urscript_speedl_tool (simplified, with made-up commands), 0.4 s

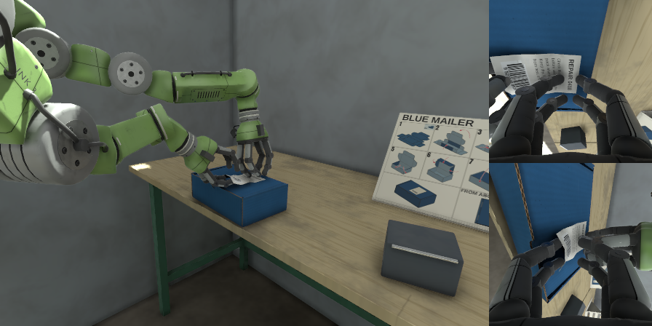R -41 253 767, 62 61 50, 46 -80 40, 23, tips 18 -19 147, 18 19 146, -18 19 146, -18 -19 148. L 41 263 813, 16 97 -19, 77 0 64, 16, tips 18 15 147, 18 -18 148, -18 -12 147, -18 12 147. Base. Camera 1165, 0 28 96, 100 -1 0

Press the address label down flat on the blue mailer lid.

right: speedl(in_tool([-0.014, -0.028, -0.091, 0.00, 0.00, 0.00]), a=5)
right: rq_move(212)
right: set_thumb([0.001, 0.000, -0.003])
right: set_index([0.000, 0.000, 0.000])
right: set_middle([0.000, 0.000, 0.000])
right: set_ring([0.000, -0.003, -0.002])
left: speedl(in_tool([-0.002, -0.004, -0.002, -0.01, -0.01, 0.00]), a=5)
left: rq_move(223)
left: set_thumb([-0.001, -0.007, 0.000])
left: set_index([0.000, 0.012, -0.001])
left: set_middle([0.000, 0.000, 0.000])
left: set_ring([0.000, 0.000, 0.000])
set_base([0.000, 0.000, 0.001])
